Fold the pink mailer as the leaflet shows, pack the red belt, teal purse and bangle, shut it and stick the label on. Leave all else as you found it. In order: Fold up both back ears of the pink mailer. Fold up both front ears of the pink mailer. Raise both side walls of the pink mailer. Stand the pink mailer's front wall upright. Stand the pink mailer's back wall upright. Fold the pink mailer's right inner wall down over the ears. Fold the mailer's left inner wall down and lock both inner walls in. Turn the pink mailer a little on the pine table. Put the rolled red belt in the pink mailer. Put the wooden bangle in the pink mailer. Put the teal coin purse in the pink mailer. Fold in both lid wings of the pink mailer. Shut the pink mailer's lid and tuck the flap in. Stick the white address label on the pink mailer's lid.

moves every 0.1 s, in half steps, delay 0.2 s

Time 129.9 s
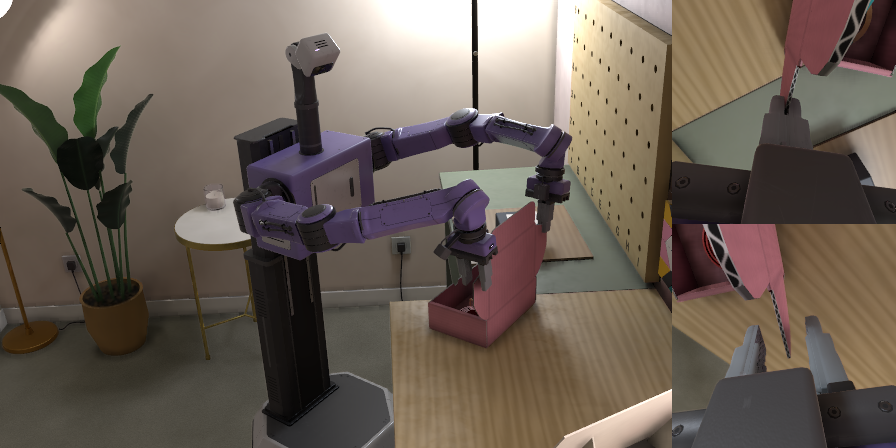C525 R560719627512598513575500434030e476685644 L611719688489599487423500564002e576674767

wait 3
L497500501500498500500
R497500503500510500500 L497500503500490500500
R491500507500522500500 L491500507498476499500
R484500515499544497500e454502470 L481502512496454499500
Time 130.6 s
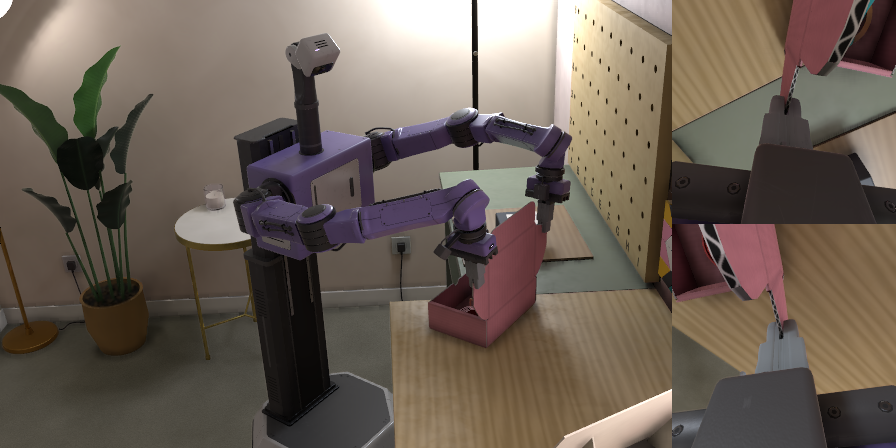C525 R560719627512598513575500434002e476685644 L611719688489599487423500564002e576674767

R477500526496566494500e434500460 L470502516493434495500
R473502537497584490500e422494458 L461502519491416495500
R473504543496594488500e426490463 L452504518489406496500
R477504549499600487500 L449506515488400498500e494458566
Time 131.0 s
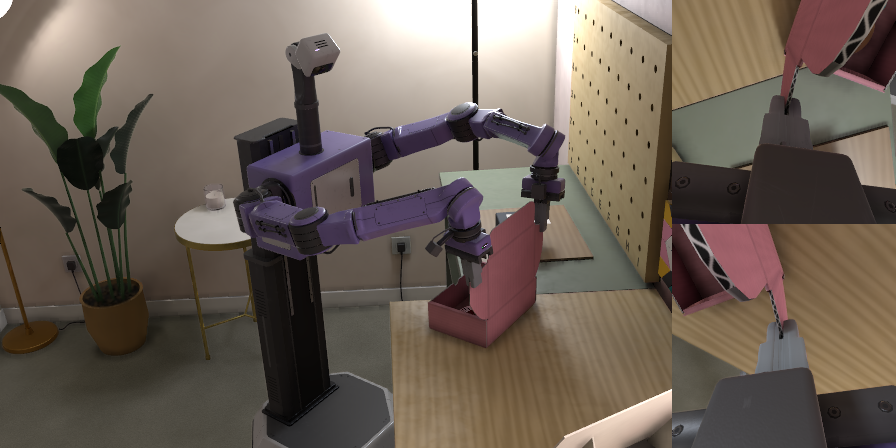C525 R558719629515598509562498421002e470685640 L609719689494598483412502547002e577671774

R483506551499602487500 L447506510486398497500e486454548
R489506551501602485500 L447508504485398499500e480452531
R493508551502600484500 L449508498484400498500e472446513
R499508549505598482500 L452508492483402500500e467446498
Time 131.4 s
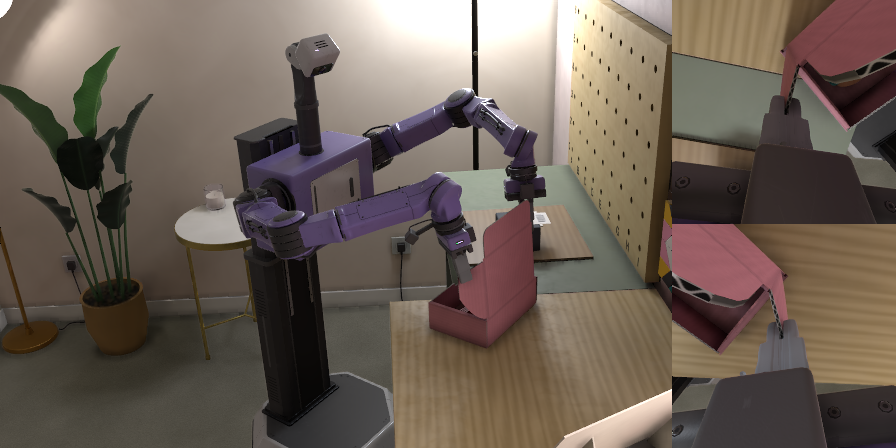C525 R555719635523597498521494402002e459683635 L603719691505597477400506504002e577665785

R504508546505596482500 L455508489480406501500e463444486
R505510543503586480500 L459510489479414499500e461448483
R502512539498574476500 L462514492474428494500
R493520536491552469500 L464520499470448484500
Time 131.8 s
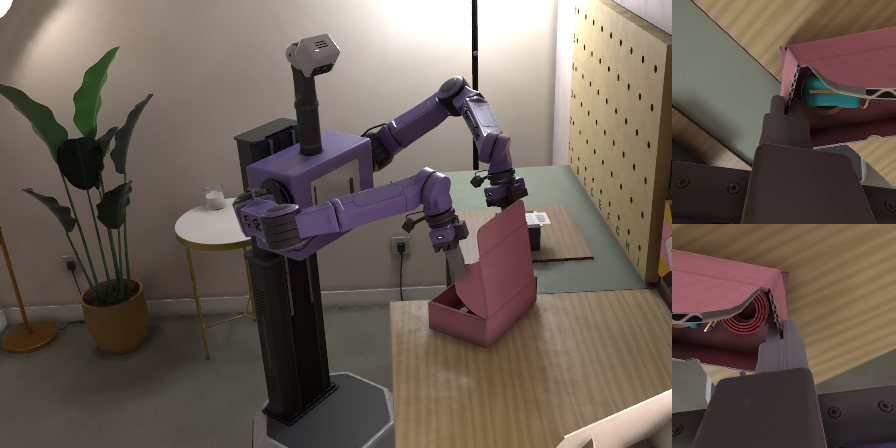C525 R554721643528595483460496408002e457678635 L594721691521595476417504445002e572656787

R483528532482532463500 L466528511467468475500
R475536531473514460500 L467536520466484466500e464458516
R470540527468504460500 L469542525466496461500e467464513
R469546525464498461500 L471546525467502457500e475476499
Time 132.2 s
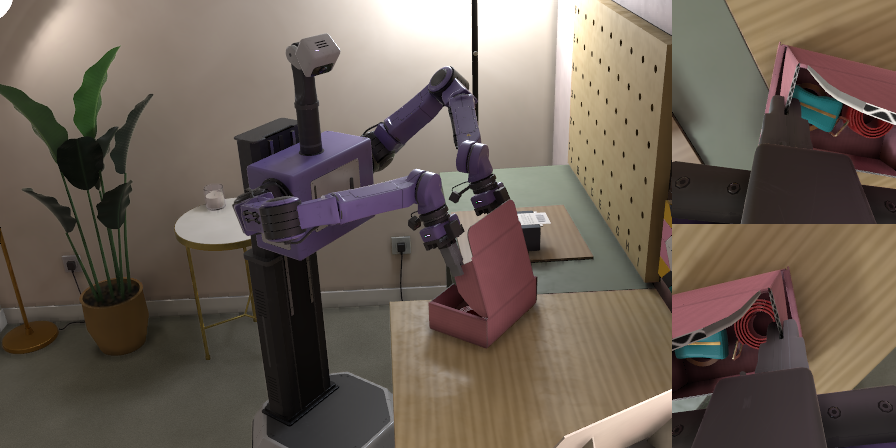C525 R554723648533590471433501426002e455674636 L589723690534590472438499421002e566648786

R473548522464496461500 L473550526468506456500e489490485
R476548519463494462500e489538485 L479550522470506456500
R479544516467492468500 L482546519474508462500
R486532510476494478500 L488532510482506474500
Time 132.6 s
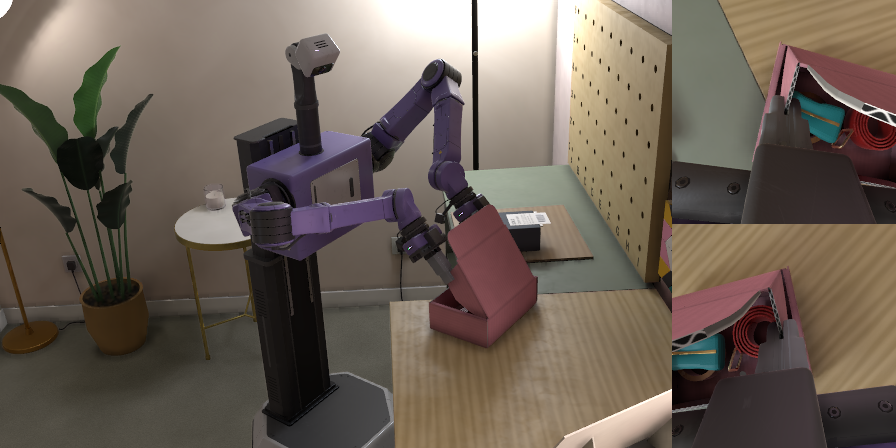C525 R549729652551574455431503427002e450676634 L585729694553574458440497420002e562644788

hold
hold
hold
hold
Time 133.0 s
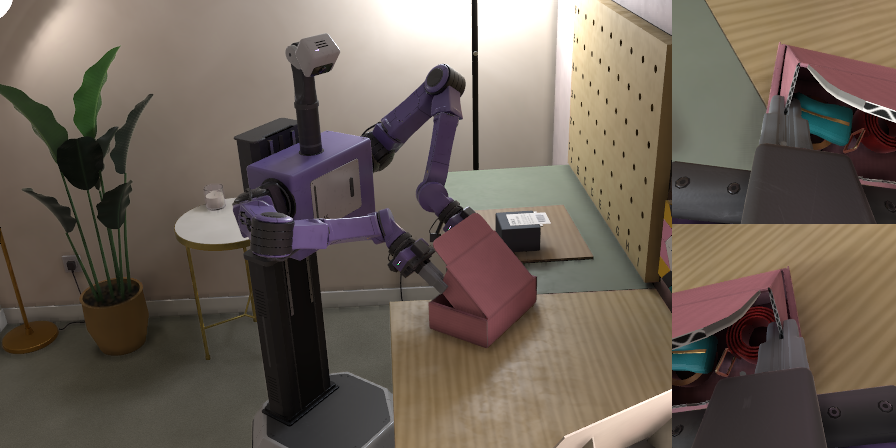C525 R546736654563556446434502425002e450681632 L582736697564555447437499423002e564647783

hold
L501498498500500500518
L501496498
L492490503
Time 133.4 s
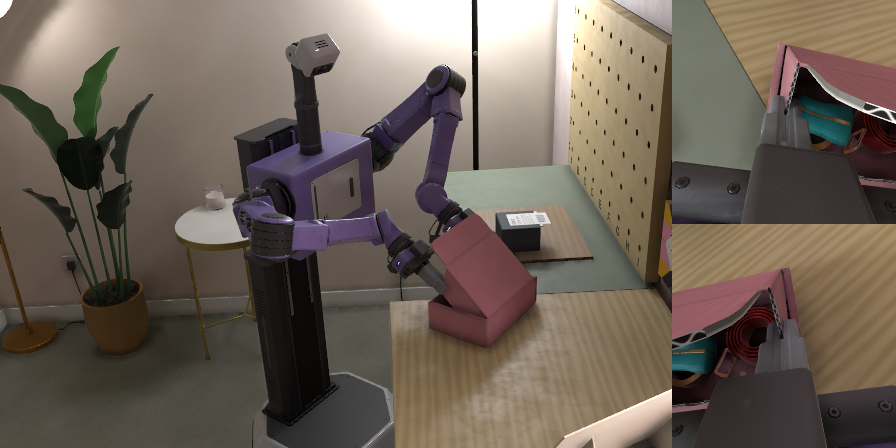C525 R546736654564554446434502424002e450681632 L582736697564554446437499423002e565647783

L487482518
L495474552
L507462582503500503500
L518438588515498516500e471472645
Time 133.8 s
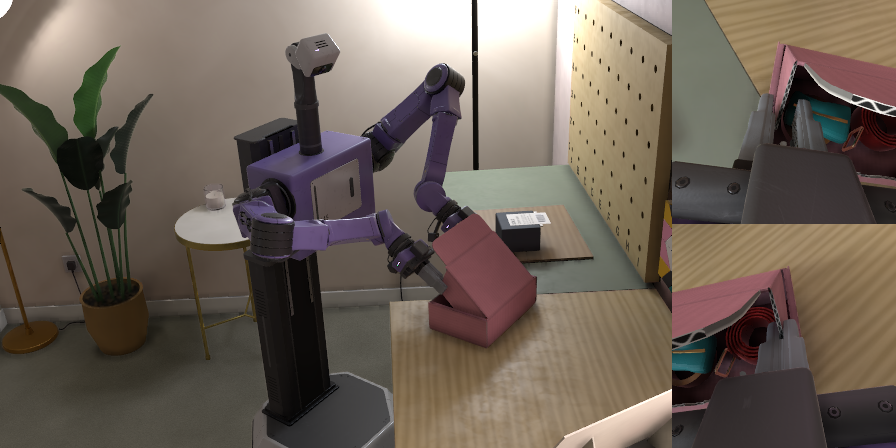C525 R546736654564554446435501424002e450681632 L580735698564554446436499423020e564646784

R499500497 L518410577527498530500e454474654
L505388549536500541500e458488632
L488378525538502547500e482508594
L467380498539504549500e507516537
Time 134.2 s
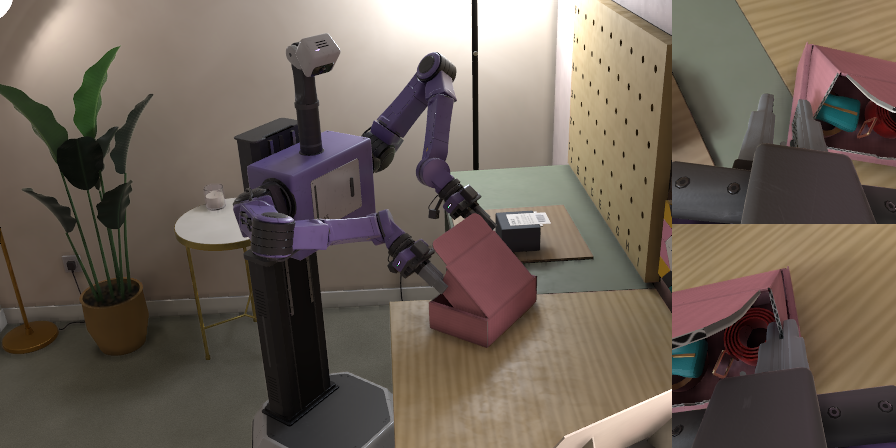C525 R546736655564555446435501424002e450681632 L583727710562561450437500422020e561643803

L446386473537504548500e521512478
L421414438530506539500e514492424
L401448405520504527500e492472386
L390482383e473462363
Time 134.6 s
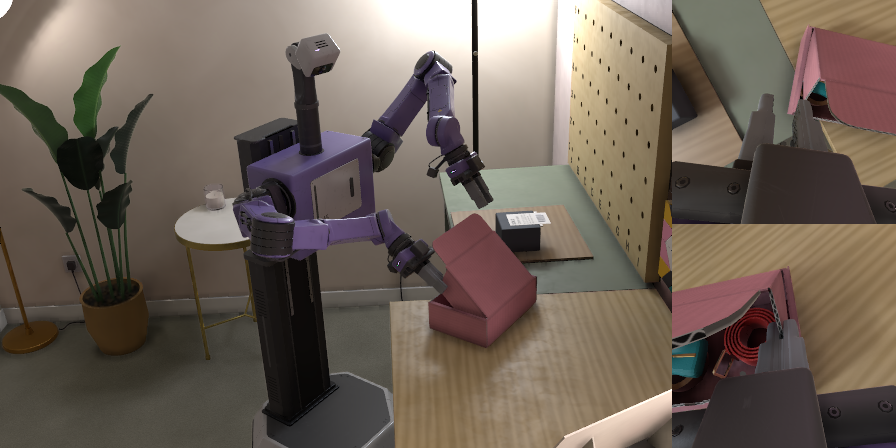C525 R546736655564555446435501424002e450681632 L580709712544582465437501422020e559644813

L391502375e462466359
L415522391
L453540420499502502500
L484542453
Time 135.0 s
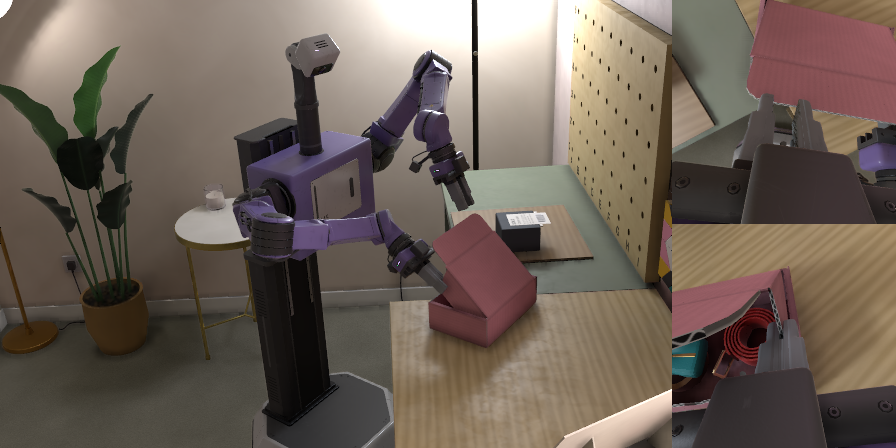C525 R546736655564555446435501424002e450681632 L565703697534590472436501423020e557639794

L500530478
hold
hold
hold
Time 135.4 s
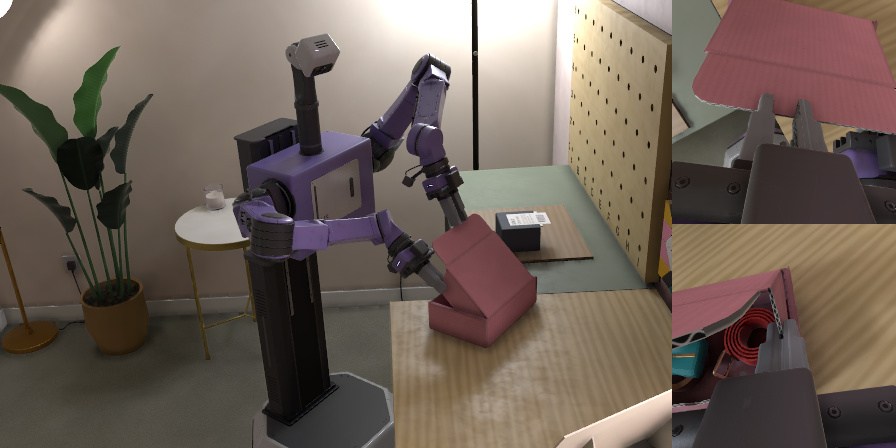C525 R546736654564555446435501424002e450681632 L560709687533590472436500423020e555639782

R499500502500500500514
hold
R496496505
R490490509
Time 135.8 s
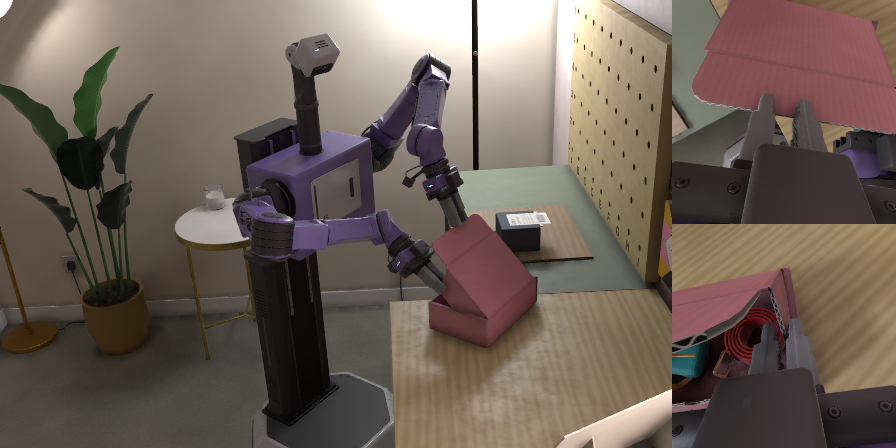C525 R546736655564555446434501425016e450681632 L560709686533590472436500423020e555639782

R479484511
R451476500
R429470477499496502500
R450474440494480515500 L497508503499500497500
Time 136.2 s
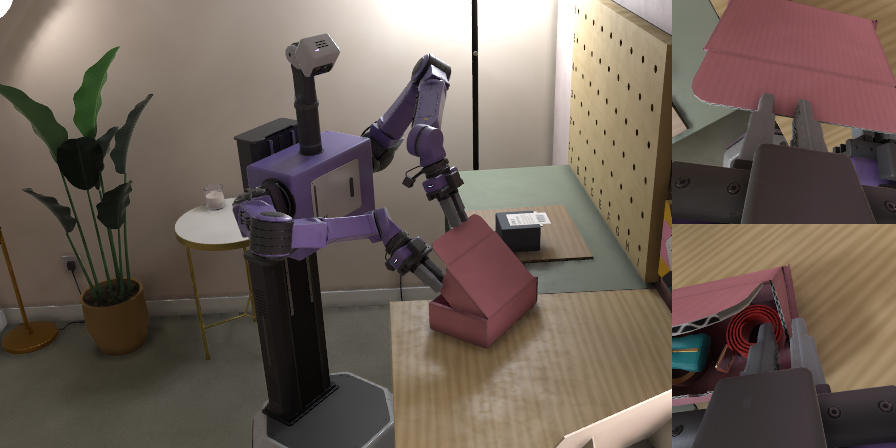C525 R544735656564554446435501424016e450681632 L560709686533590472436500424020e555639782

R490484408487458529500 L492512505496500494500
R541492387481436544500e422502498 L488518510494500493500
R576496384476422551500e474498501 L485522511494500493500
R600498395475414555500 L487520512494500493500
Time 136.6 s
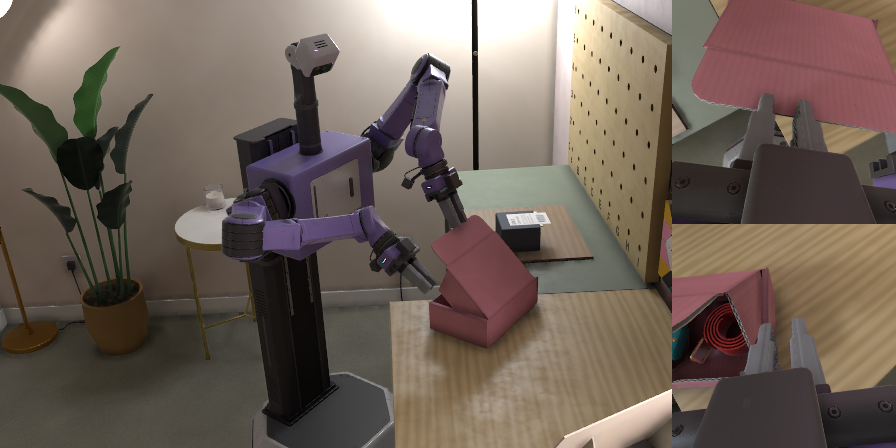C525 R538731647565559451444493417016e435680630 L559710687535589471436500424020e555639782

R617498418474410557500 L488516510496500494500
R629504465476412553500
R638510514476416551500e657488532 L496506505
R641518558478422545500e673506545
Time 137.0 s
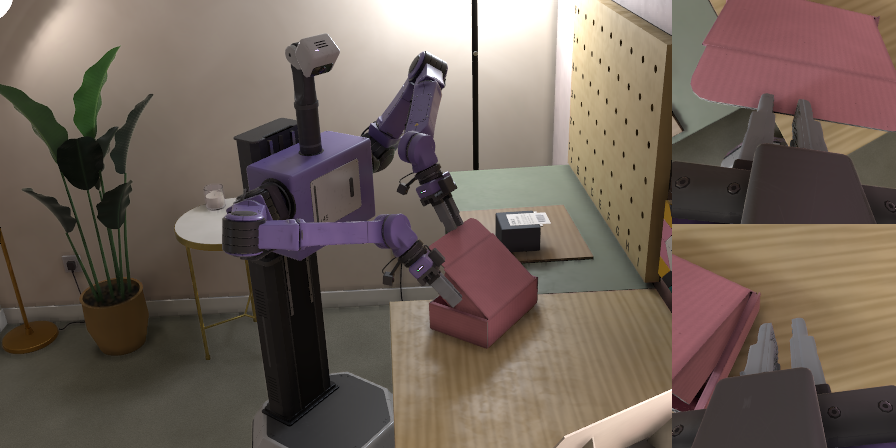C525 R552732631561574472491471405016e435678631 L557713689538587468436500423020e553637784

R640524583479428543500e680520562
R637528595482432542500e682528584
R631532599482436542500e681536609
R618542596483442539500e665550623
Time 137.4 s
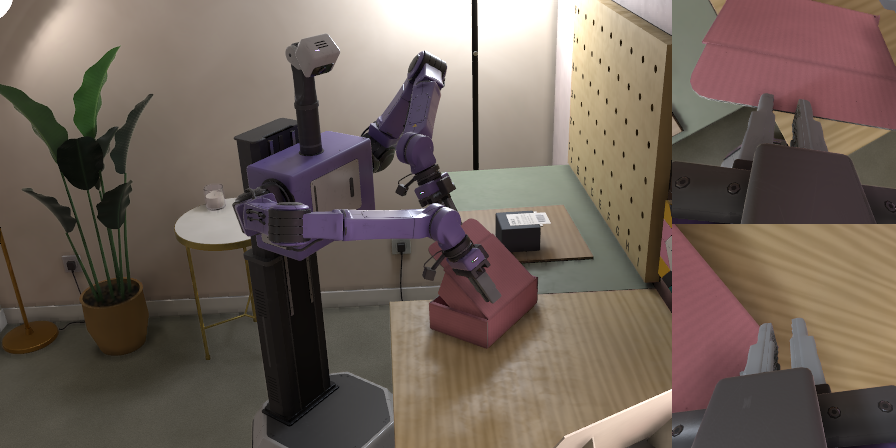C525 R574734637550585485538464415016e460677636 L556713689538586468436500423020e552637784

R594556589485450533500e639560624
R557568569490466522500
R525572548
R505554526
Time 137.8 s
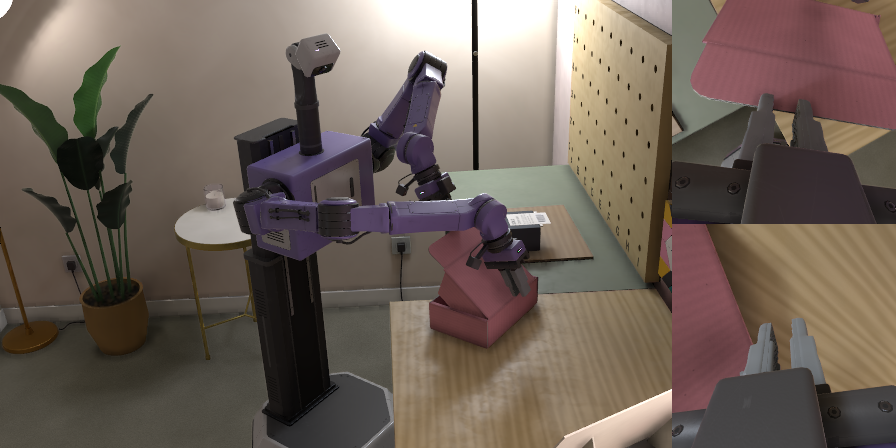C525 R591741650535593491568468434016e486684653 L557713689538586468436500423020e552637784

R499532513499496502500
hold
hold
hold
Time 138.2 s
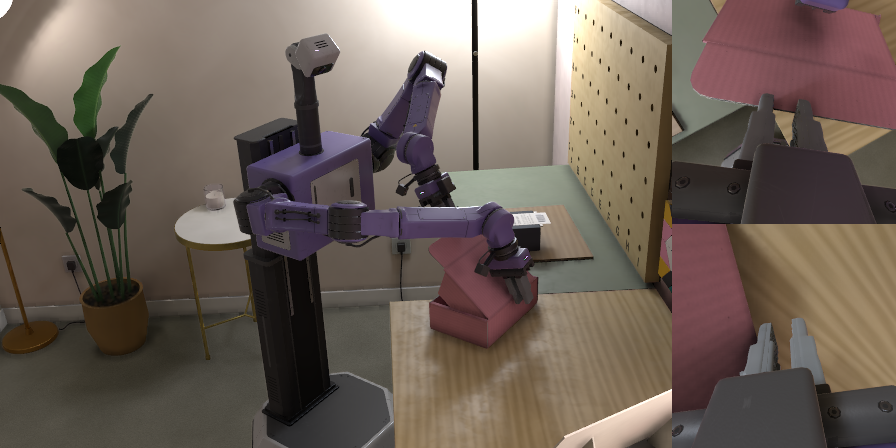C525 R593748655533594491572469438016e492689659 L557713689538586468436500423020e552637784

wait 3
R500502500
hold
hold
R488500508499502497484
R479500516497502497500 L500504500499500497500
R479498516495502496500 L496516505490502488500e490492505
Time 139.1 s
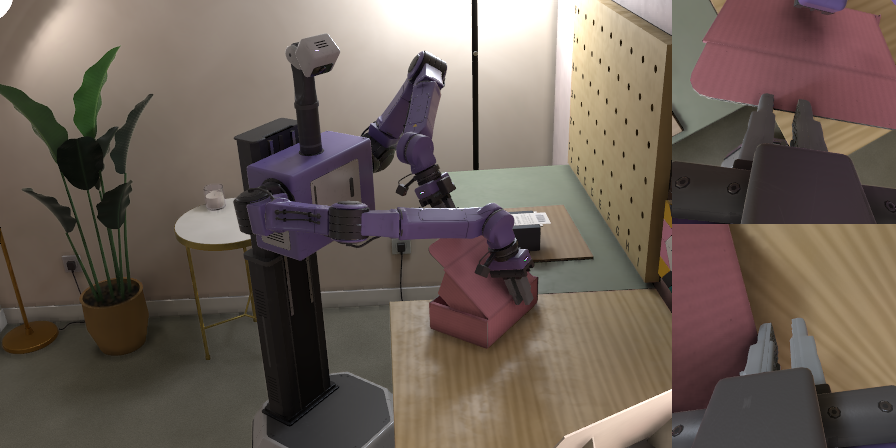C525 R593749655532594491573469439016e492689659 L557713689538586468436500423020e552637784

R488498510495502496500 L491534512481502478500e473484503
R493500506497500497500 L488554515476502472500e462478492
R498500506498500495500 L491570514476502472500
R498500506496498494500 L499580504481502478500
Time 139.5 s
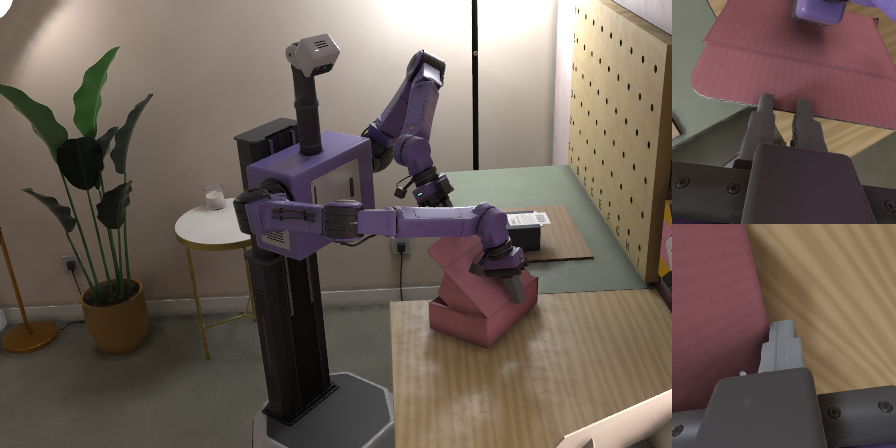C525 R591749657534593488571466438000e489687656 L556715690542583464435500424020e551636784

R498500506496498494500 L508584495485502484500
R498500506496498494500 L518580486488500487500
R500500506494498493500 L522572483491500490500
R498500506493498491500 L524562481496500494500
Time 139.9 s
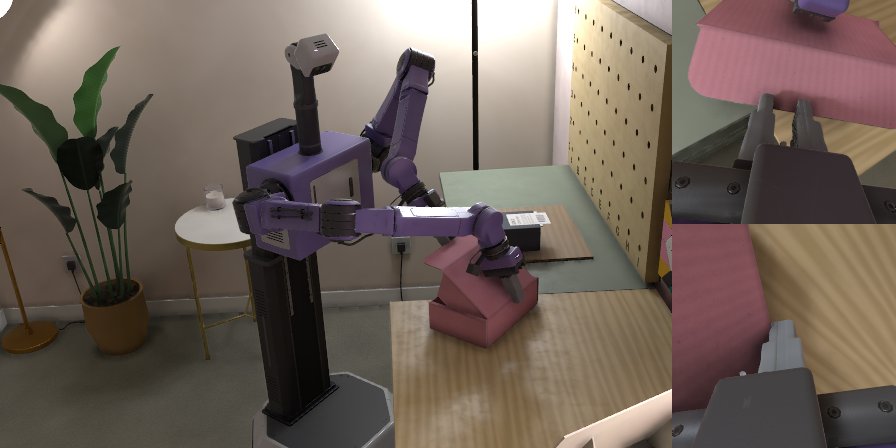C525 R591749657537592486570462439000e488686655 L554723692552573455435500424020e544633779

R498502506491498490500 L524552481502500501500
R500502504492500488500 L524544481508500507500e530528471
R501502503488500487500e487494489 L522536481510500512500
R502502501487500484500 L522532483510500512500
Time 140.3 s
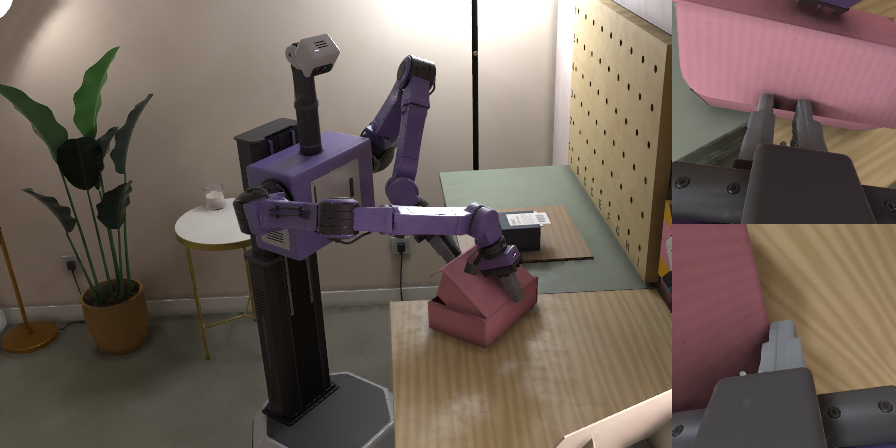C525 R590748657541589482568457441000e486684654 L557735689554569452434500425020e544636770

R501502503486500482500 L519528484509500510500
R501502503484500479500 L513526488506500507500
R501500503483500478500 L507526492
R501500503481500478500 L503522497
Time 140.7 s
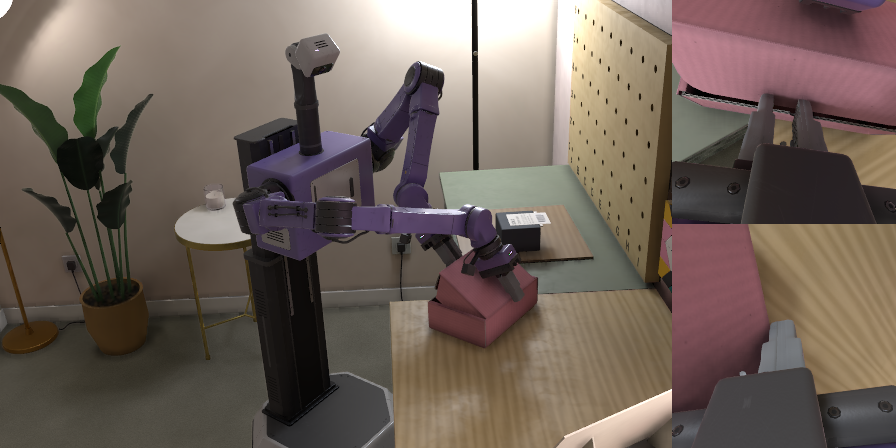C525 R591748657546586478566450444000e485682652 L559740687550574456434500425020e549640768

R499500502481500476500 L503518499
R499500502481500476500 L500512500
R499500502483500478500 L499508502
R499500502487498484500 L500506500
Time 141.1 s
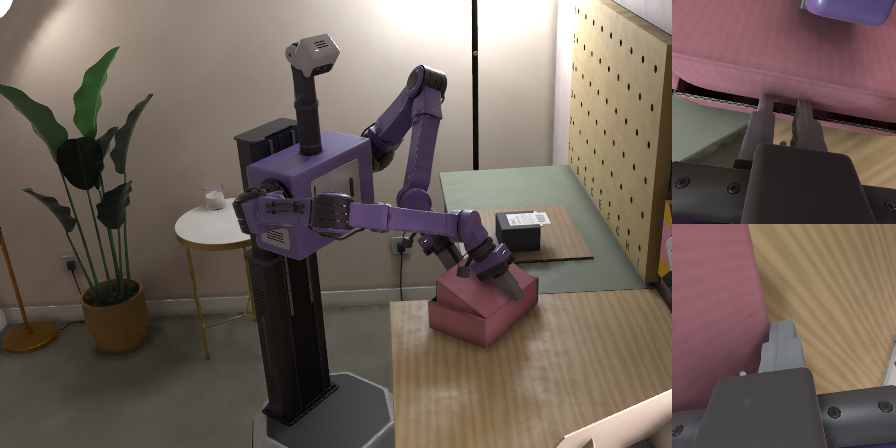C525 R591747657557576469558436450000e483679652 L560744687548576457434500425020e550642766

L501502498500498500500
hold
R499504502499500497500
hold
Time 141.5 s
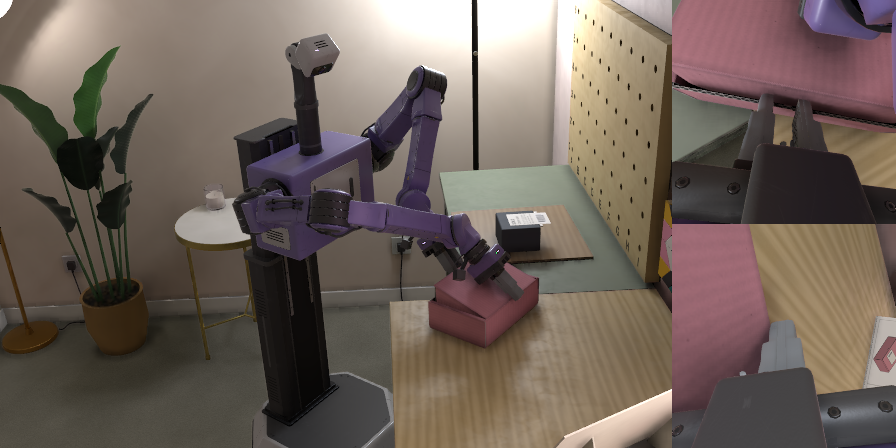C525 R591746657564568463552427455000e482678651 L559746687548577458434500425020e550642765

hold
hold
R501504496499504497500 L501492526
R500504494497506497500 L502484556
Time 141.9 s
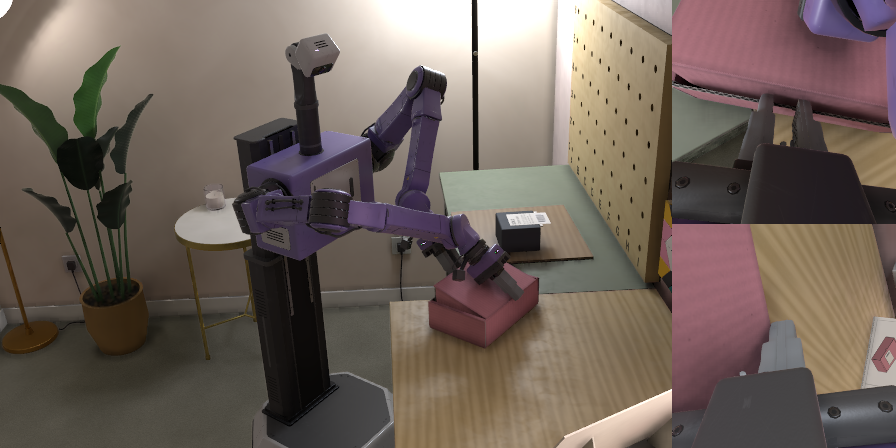C525 R591746657564567463551427456000e482678651 L559746687548577458435500424020e550642765

R501504492494506493500 L524468588
R502502494489504489500 L550458605
R501500496483502483500 L575450612507500498500e524478646
R503500499479500477500 L592452612516502497500
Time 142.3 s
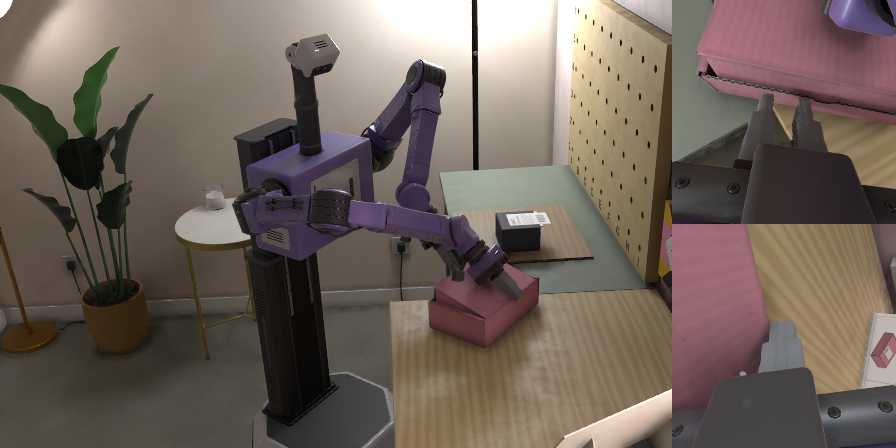C525 R591746656564566461549425455000e483678652 L561743696549576458435500424020e550639771

R502498501476500472500e501516496 L603458612532502495500
R500498500475500471500 L609466612547502494500
R500498500476500472500 L614472612563504492500e495498564
R500496500480500475500 L616476611572504491500e501502532
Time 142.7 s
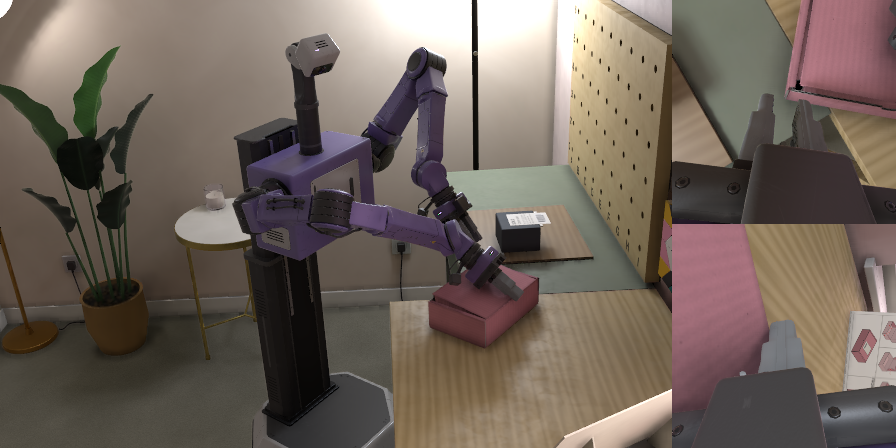C525 R591746656570556455542417462000e483678652 L573736711549578462434505425020e553636793

L603482599569504492500e503502510
R502500501491500490500 L586486584560502493500e502500494
L558490556540502496500e500500489
Le499498491
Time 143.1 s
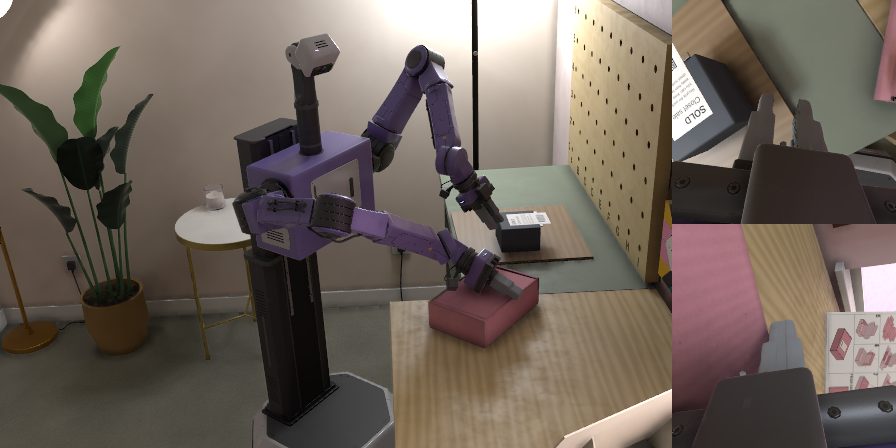C525 R591745656576541449531409472000e484681652 L590732728553584489433533433020e553636802

L515496512511500498500
hold
hold
hold
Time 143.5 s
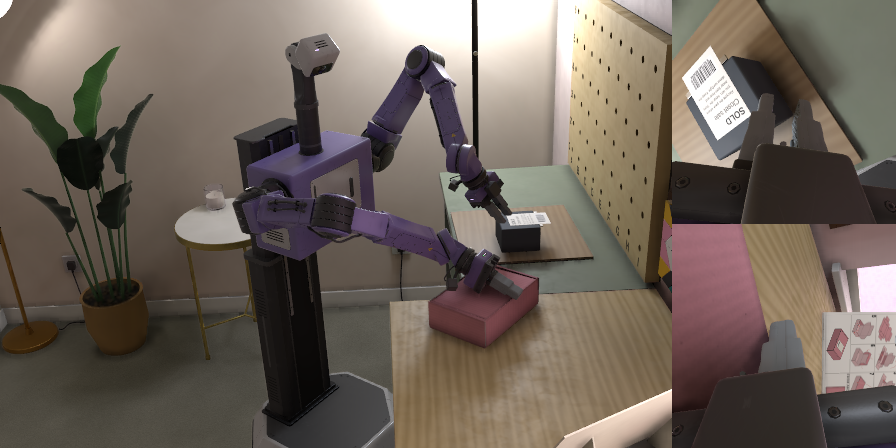C525 R591745656576540449530408473000e484681652 L597731735554584502433545440020e553636800

hold
hold
R507470494 L517498534519504507500
R509438486503500499500 L534496573541508516500e514512520
R496416477510502512500 L552492616565512525500e520518520
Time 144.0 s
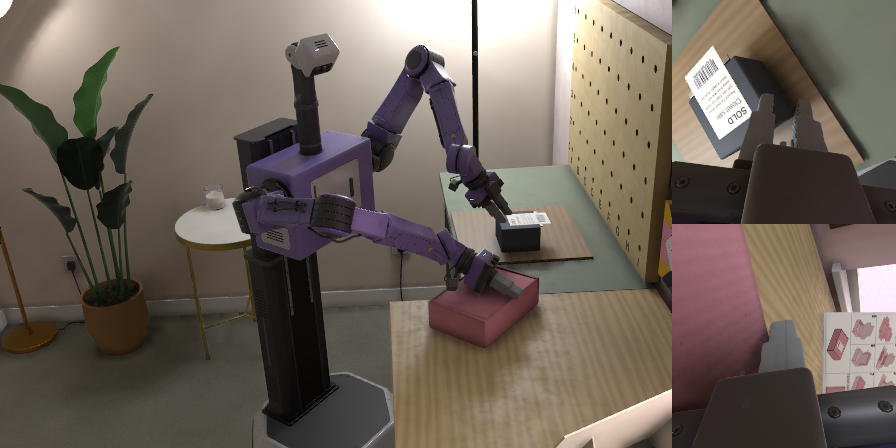C525 R591745656576540449530408473000e484681652 L598730735555584504434546441020e552636800

R469420473523504530500e451430483 L560488645582514531500e523518513
R441450469537506550500e442434478 L560484664589516540500e524518505
R421480466548506565500e442454474 L556484673592518550500e527520497
R409502463558506573500e452478473 L546484676592518563500e530522494
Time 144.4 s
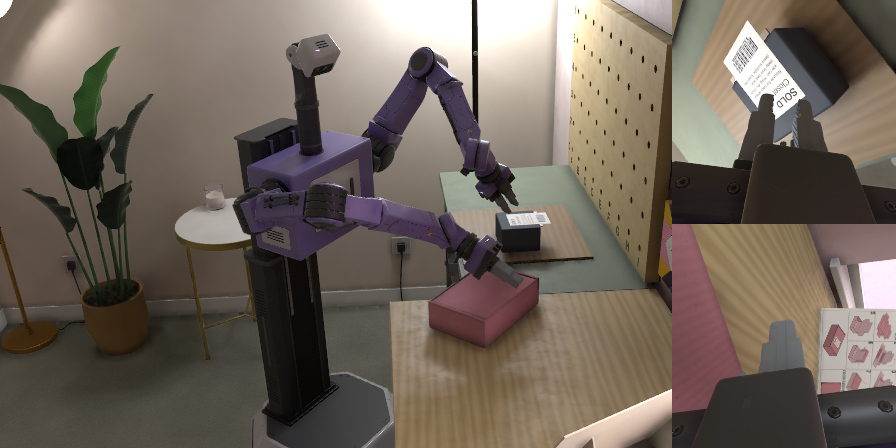C525 R589734653572549451537413467000e480674651 L606729753545584529425553462020e555638803

R407508464561506577500e467500475 L538486675587518569500e531526491
R403510467562504579500e484514481 L530486657576514565500e530526488
R403510469562504579500e504524491 L522488628562510556500e527522487
R406508471560504574500e517528500 L513490584541506537500
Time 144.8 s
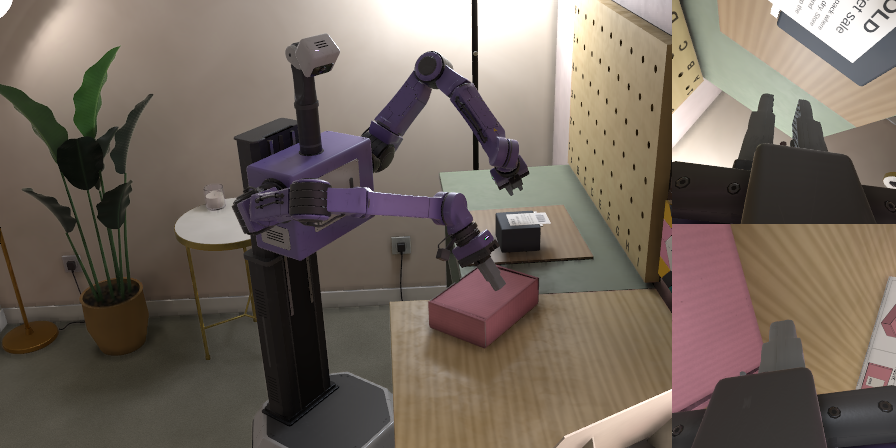C525 R575733646544583467562445444000e472668647 L613727779524573564407537493020e559641803

R417504475552504565500e527528508 L506494545524504522500
R442500484536502546500
hold
hold
